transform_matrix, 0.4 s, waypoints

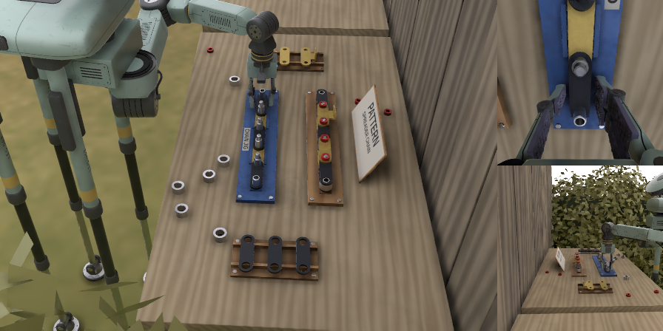R 520 236 40, 0 0 -100, -99 -15 0, 42. Base. Camera 792 -1194 1125, -16 71 -68, 98 21 -1
matrix: 0.154 -0.988 0.001 0.520 -0.988 -0.154 0.000 0.236 0.000 -0.001 -1.000 0.040; gripper: 0.042
base: 0.000 0.000 0.000

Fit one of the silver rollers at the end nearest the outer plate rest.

matrix: 0.156 -0.988 0.002 0.520 -0.988 -0.156 0.000 0.237 0.000 -0.002 -1.000 0.095
